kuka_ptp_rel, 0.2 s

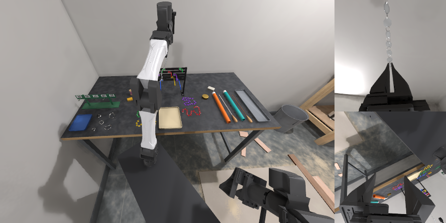R joints 43 -6 123 31 69 17, 246 -26 949, 12 60 -79, -56 70 44, 75. L joints -40 19 49 13 99 -1, 467 679 1350, 65 75 15, -76 65 -1, 6. Camera 1 63 1505, 40 54 -74, 80 -60 0

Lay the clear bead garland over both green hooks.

L: PTP_REL {A1 4.90, A2 0.00, A3 1.40, A4 2.10, A5 4.37, A6 -0.06}
L: GRIP(3.0)
